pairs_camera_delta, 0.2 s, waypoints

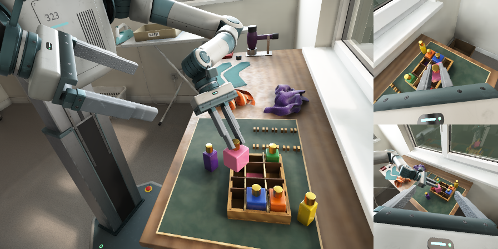R -89 -67 433, 75 16 64, 36 70 -61, 128. L 140 52 673, 43 90 -10, -87 38 -32, 23. Camera 636, -15 -81 -56

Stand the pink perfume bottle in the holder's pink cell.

R: position x=+0 y=+0 z=+0 rotation rx=-0.1 ry=+0.0 rz=+0.0 | L: position x=+20 y=-8 z=-1 rotation rx=-2.1 ry=-10.3 rz=-7.7 grip=-10
